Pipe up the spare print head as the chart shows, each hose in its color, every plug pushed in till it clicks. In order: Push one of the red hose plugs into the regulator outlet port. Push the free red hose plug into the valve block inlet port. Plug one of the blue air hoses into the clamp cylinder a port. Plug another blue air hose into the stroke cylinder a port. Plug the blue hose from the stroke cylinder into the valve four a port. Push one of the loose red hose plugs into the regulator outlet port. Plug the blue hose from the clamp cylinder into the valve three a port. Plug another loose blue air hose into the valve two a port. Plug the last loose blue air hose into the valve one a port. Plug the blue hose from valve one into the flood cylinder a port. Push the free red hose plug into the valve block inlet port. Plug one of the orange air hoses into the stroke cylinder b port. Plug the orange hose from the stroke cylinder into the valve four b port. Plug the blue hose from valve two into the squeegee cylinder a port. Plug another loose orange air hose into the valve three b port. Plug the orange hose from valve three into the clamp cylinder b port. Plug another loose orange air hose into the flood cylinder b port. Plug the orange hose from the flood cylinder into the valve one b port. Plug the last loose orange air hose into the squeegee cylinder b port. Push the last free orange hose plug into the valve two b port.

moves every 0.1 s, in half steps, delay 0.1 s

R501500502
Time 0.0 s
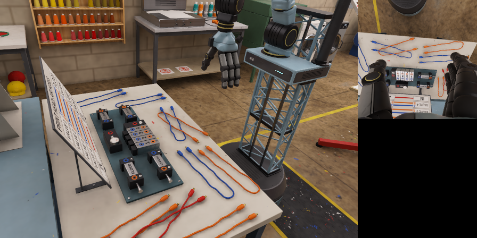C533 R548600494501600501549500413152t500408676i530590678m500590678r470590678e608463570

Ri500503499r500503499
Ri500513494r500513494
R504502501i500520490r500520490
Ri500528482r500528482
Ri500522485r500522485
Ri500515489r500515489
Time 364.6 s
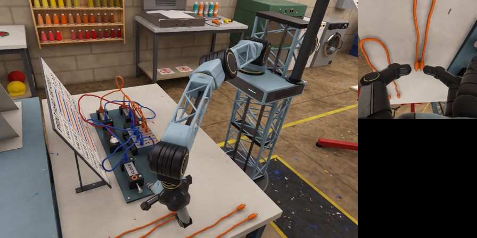C533 R510677381512597520446490584026t500474658i530625657m500523660r470624657e546583474

hold
hold
hold
R502500507
hold
R500498506
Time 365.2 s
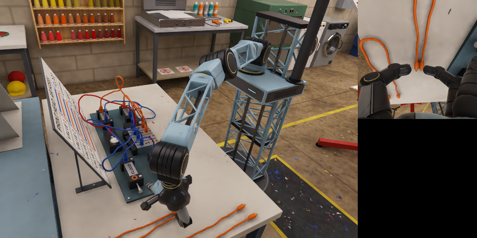C533 R510677381512597520446490584026t500474658i530625657m500523660r470624657e546583474

hold
hold
R505500506
R506512506t500505500m500497500
R510534509t500506500m500495500
R511546512
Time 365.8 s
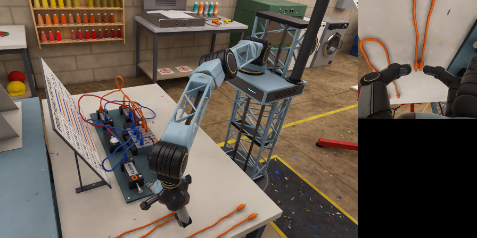C533 R510678382512597520446490584023t500476658i530625657m500522660r470624657e546584474

R509538511t500505498i500498501m500493497r500498502
R506526508t500499500i500499500m500499500r500501500
R504520507t500499499m500498499
R504518507t500504498i500497503m500491497r500497502
Rt500509495i500495504m500485493r500493506
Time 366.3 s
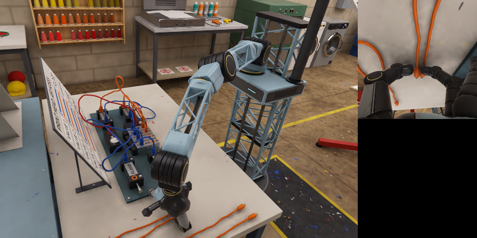C533 R511686383512597520446490584013t500479657i530623657m500516657r470625657e545586474

R506508506t500508496i500492506m500489496r500490508
Rt500498502i500503497m500510506r500503497
Rt500495504i500505496m500515508
Rt500496504i500507495m500508507r500512490
Rt500498501i500503498m500499503
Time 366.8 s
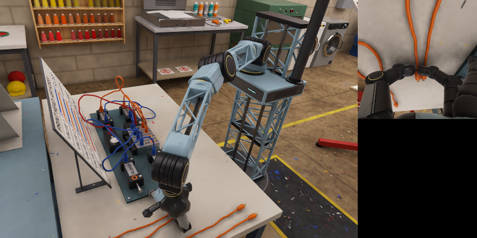C533 R511687383512597520446490584010t500481657i530624658m500515659r470616665e545586474

hold
Rt500501500i500499501m500495500
Rm500495500r500502498
Rm500495500
Rm500495500
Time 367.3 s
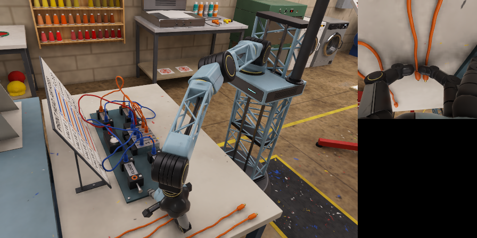C533 R511687383512597520446490584005t500481658i530625657m500510660r470623658e545586474

Rm500495500
Rm500496501
R505488504t500502499m500499499
R505472504t500508497i500497502m500492495r500499500
R503458503t500512494i500493506m500485490r500496503
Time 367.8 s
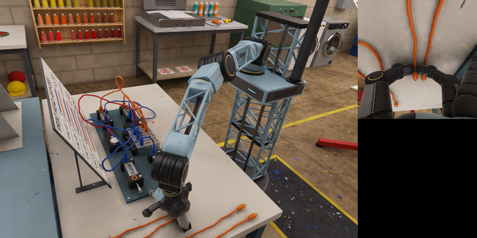C533 R511686383512597520446490584001t500481658i530625657m500506660r470622659e545584474

R501456504i500492507m500487492r500492506
R501470504t500509495i500492506m500488493r500493505
R503486505t500507496i500492506m500491495r500496503
Ri500492506r500499501
Ri500492505
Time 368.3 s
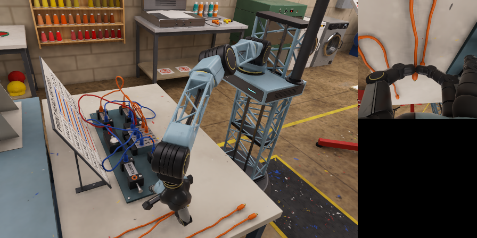C533 R511679383512597520446490584000t500483659i530613666m500506660r470607671e545580475

Rt500508496i500492505m500490494r500501499
R503490505m500489494
R498460508498498499500i500493504
R492428512492494498500i500494503m500488493r500497502e477470520
R487402517483488495500t500509495m500487492r500495503e451436550
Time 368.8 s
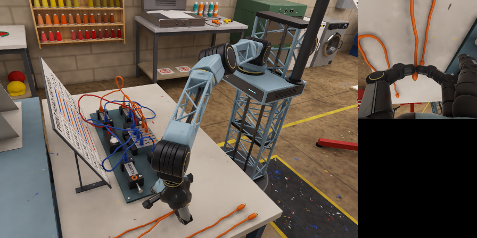C533 R510674383512597519445491583000t500483659i530603673m500506660r470608670e543573477

R486396519471484491500t500510494i500496502m500486491r500496502e435416570
R485404516461482490500t500512494i500496502m500484490e431408590
R490416514455484488500t500513492m500482488r500498501e437414596
R492426514451484489500r500496502e449414597
R490430514444488491500t500514492i500498500m500481487e461412601
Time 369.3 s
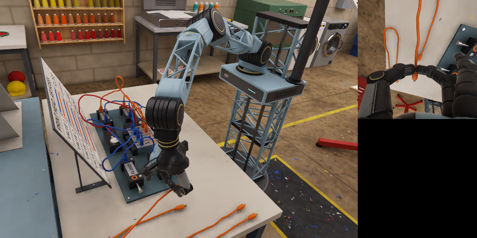C533 R507651386518598492435518574000t500484659i530597676m500506660r470603673e529546501

R490434514439492494500e467418603
R485442516438498498500i500499500r500497501e463436606
R484450518441504503500m500480487e457458606
R482456519444508506500r500497501e452476602
R479462521445512508500r500497501e449492597
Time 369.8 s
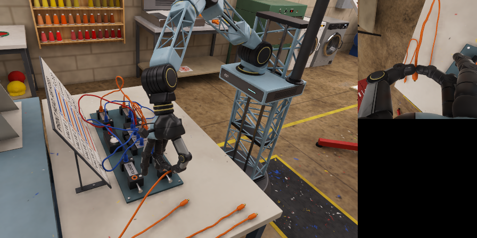C533 R504636388519583448432549554000t500484659i530595676m500506660r470597675e523526528

R473470525448518511500t500514491e444510596
R472476529452524515500e435532597
R472478529455528518500
R472484529461532519500
R471492527466538521500e473526527
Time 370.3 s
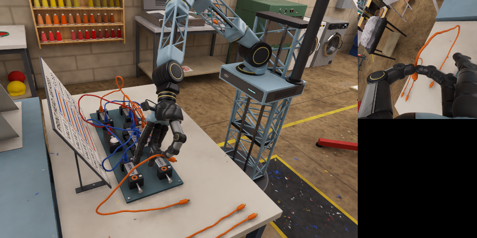C533 R497627393497556418433560544000t500484660i530595676m500505660r470595676e513526550

R471494527470542524500e490516497
R470500529477546527500
R470500529484548526500
R470502529492552527500
R465506531500558527500e536502409
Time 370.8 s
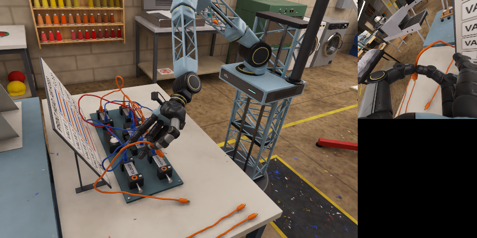C533 R489626400457535417438555556000t500484660i530595676m500505660r470595676e518523543

R465506533506560527500
R465514533515564527500
R462516534523566526500
R465526533534568525500
R467542534542570521500
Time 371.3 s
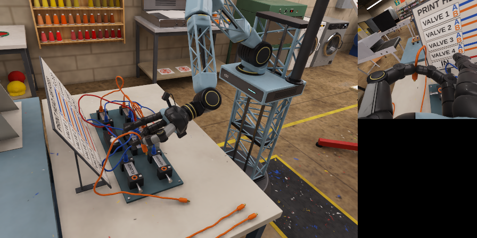C533 R478628409416528453464535586000t500484660i530595676m500505660r470595676e529525519

R475562528545566518500
R484582518544556513500
R492592512533540508500
R498594508
R501588504506508502500
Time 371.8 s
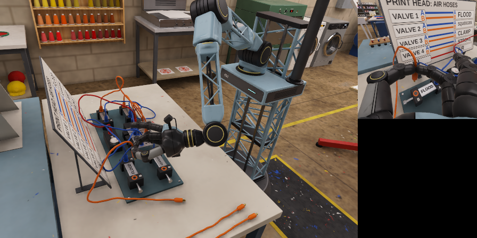C533 R472645416403525502503501600000t500484660i530595676m500505660r470594676e534547496

R503578503
R502554501m500482489
R502526501m500481487
hold
hold
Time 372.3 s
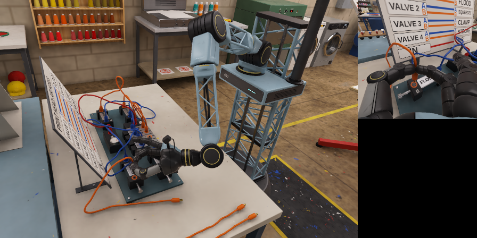C533 R472658416403524504504500600000t500484660i530595676m500505660r470594676e533556491

hold
hold
R499508502
R496516501
R496522501
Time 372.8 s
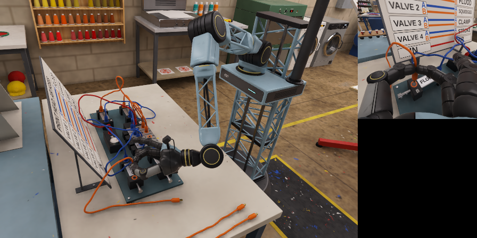C533 R471660416403524504504500600000t500484660i530595676m500505660r470594676e533557491

R498520499
R502518501
R501516502
R501516502
R501514502
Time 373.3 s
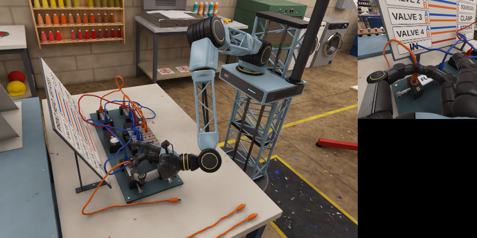C533 R471664416403524504504499600000t500484660i530595676m500505660r470595676e533560490

R508512500
R515510500
R515512498
R508512500
R502510501
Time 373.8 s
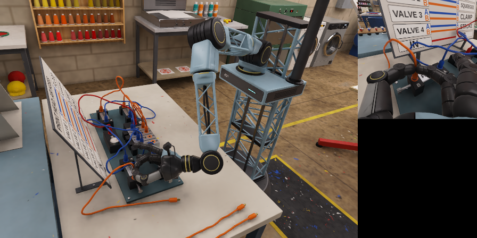C533 R473665415403524504504500600000t500484660i530595676m500505660r470595676e533561489

R501510502498500499500e489522501
hold
hold
hold
R502508501
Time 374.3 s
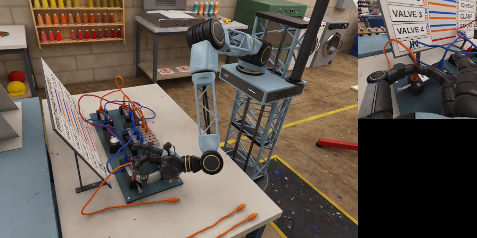C533 R473665415403524504504500600000t500484660i530595676m500505660r470595676e532562489

hold
R502510501t500520486i500501499m500473480r500501500
R502512501t500523483i500501500m500468474
R502516501t500524483
R499520502m500468473r500499500
R501524502i500499501
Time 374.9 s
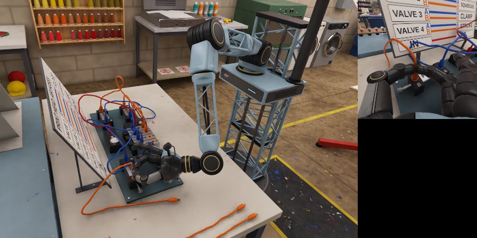C533 R472666415403524504504501600000t500484660i530596676m500505660r470596676e532562489

R501526502t500524482m500467473
R500522500
Ri500499500r500498501
R499522502
hold
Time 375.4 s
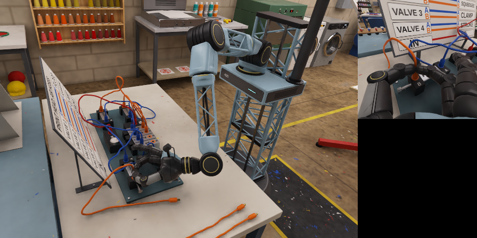C533 R472667415403523504504501600000t500484660i530594677m500505660r470596675e532563489

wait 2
R501512502t500521485i500503499m500471477r500501500
R503502503498500499500t500509492i500515492m500489489r500512493
Rt500496497i500521488m500510498r500517490
R506498502t500490499i500520487m500519500r500521487
R527488502t500488500i500516489m500521501r500522484
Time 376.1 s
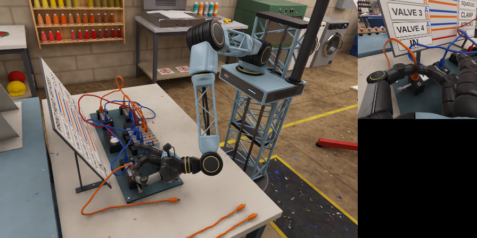C533 R472667415403524504505501600001t500483658i530610668m500508657r470608669e532562489

R552472501t500490500i500512491m500514502r500519484
R565458501502502499500t500496500m500505501r500515486
R561452500511508493500r500512488
R550456501526520477500t500501500m500499500r500509491
R544458499538532459500i500502498
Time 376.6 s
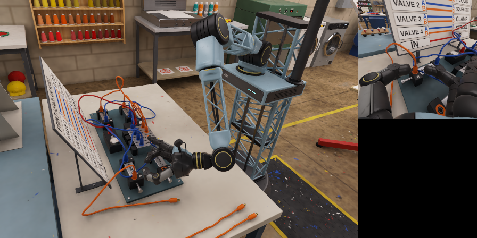C533 R484658415404527507506497600028t500473658i530623659m500525660r470626655e537554489

R548454500532542443500r500506494
R557446499515548436500r500504496
R563434498494552438500i500503497r500505495
R566432495478558443500
R560458483467564450500r500522481
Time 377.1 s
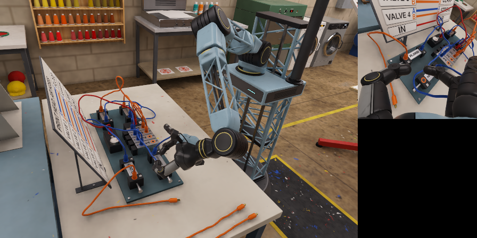C533 R496648415434565538531478592027t500474658i530623659m500524660r470613666e534549494

R542504473460568459500
R517558472455568470500r500498502
R510582476453568475500r500493507e442572520
R511600476454566480500e438578525
R511612476457562483500
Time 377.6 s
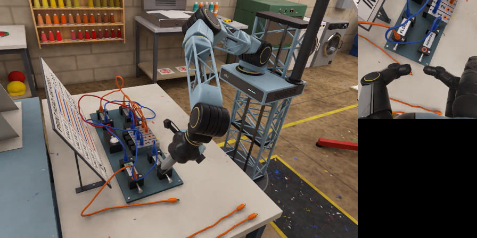C533 R507654408478593531573494568027t500474658i530622659m500524660r470626656e524559499

R507606485470546489500
R504584495483526495500r500503497
R502552499
hold
hold
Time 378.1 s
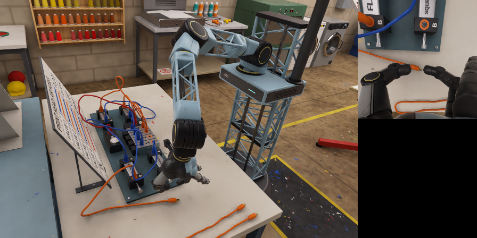C533 R508674404491598519589499546027t500474658i530622659m500524660r470622659e518568502

R499500504498500499500
R499502502
R500514500498504499500t500503500i500502498m500497500r500502498
R498534493498508501500t500505500m500495500
R497550491499510502500
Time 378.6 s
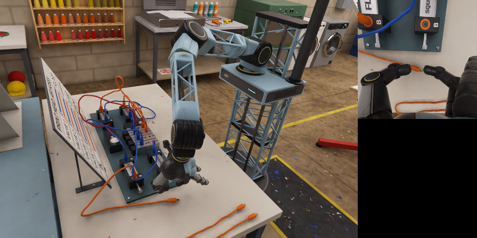C533 R508676404492598518590499544025t500475658i530622659m500523660r470622659e518570502

R497548491499508502500t500502499m500497499
R499540496499506502500t500506497i500499500m500489495r500500499
R502532501t500501500i500503497m500499500r500503497
R508524494t500502499i500503497m500495498r500503497
R522512477t500499502i500503497m500504503
